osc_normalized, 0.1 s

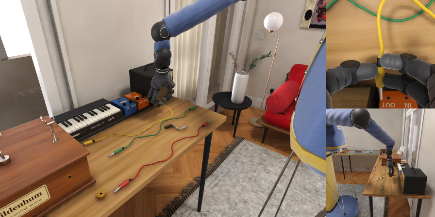R 756 -299 854, 11 -10 -99, 26 96 -7, 4, tips 0 -15 158, 15 8 161, -15 14 160. Base. Camera 172 487 1355, 52 -71 -48, -81 -59 0

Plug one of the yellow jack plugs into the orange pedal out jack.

[0.044, 0.004, -0.061, -0.020, 0.047, 0.051, 1.00, 0.000, 0.000, 0.000, 0.000, 0.000, 0.000, 0.000, 0.000, 0.000, 0.000, 0.000, 0.000]
